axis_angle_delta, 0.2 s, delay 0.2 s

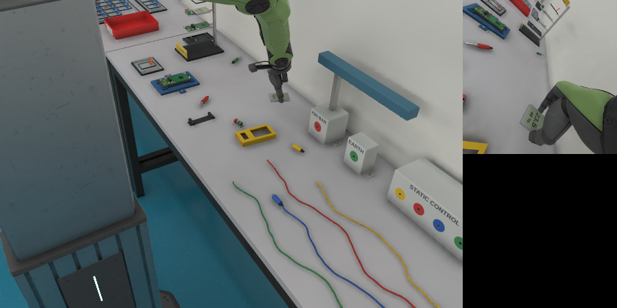R 166 -713 884, -15 -17 -97, 89 -45 -6, 26, tips 15 16 125, 15 70 126, 6 45 63, -10 44 56. Base. Camera -787 46 1635, 66 -40 -64, -52 -85 0

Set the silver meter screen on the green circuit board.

position: 6.2 7.1 0.1; rotation: 0.08 0.22 0.97 10.4; gripper: 1.1; thumb: 0.1 1.1 -0.1; index: 0.2 -1.0 -0.2; middle: 0.0 0.0 0.0; ring: 0.0 0.0 0.0
base: 0.0 0.0 0.0
